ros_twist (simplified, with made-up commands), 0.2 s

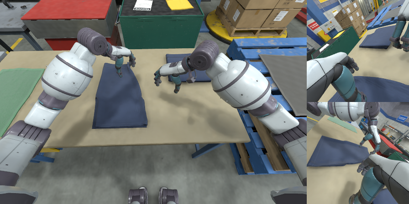R 596 -72 928, -1 0 -100, 51 86 0, 84, tips 21 6 153, 30 110 154, 6 110 154. L 725 157 929, 0 -1 -100, -84 55 0, 84, tips 21 -6 154, 30 -110 155, 6 -110 155. Base. Head 0 58. Camera 179 0 1439, 53 0 -85, 0 -100 0

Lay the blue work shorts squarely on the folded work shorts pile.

right_twist: {linear: {x: 0.018, y: 0.135, z: -0.024}, angular: {x: 0.01, y: -0.03, z: -0.69}}
right_gripper: {position: 0.084}
right_thumb: {thumb_x: 0.000, thumb_y: 0.000, thumb_z: 0.000}
right_index: {index_x: 0.000, index_y: 0.000, index_z: 0.000}
right_middle: {middle_x: 0.000, middle_y: 0.000, middle_z: 0.000}
left_twist: {linear: {x: -0.089, y: 0.107, z: -0.026}, angular: {x: 0.04, y: 0.01, z: 0.40}}
left_gripper: {position: 0.084}
left_thumb: {thumb_x: 0.000, thumb_y: 0.000, thumb_z: 0.000}
left_index: {index_x: 0.000, index_y: 0.000, index_z: 0.000}
left_middle: {middle_x: 0.000, middle_y: 0.000, middle_z: 0.000}
cmd_vel: {linear: {x: 0.000, y: 0.000}, angular: {z: 0.00}}
head: {pan: 0.00, tilt: 0.00}
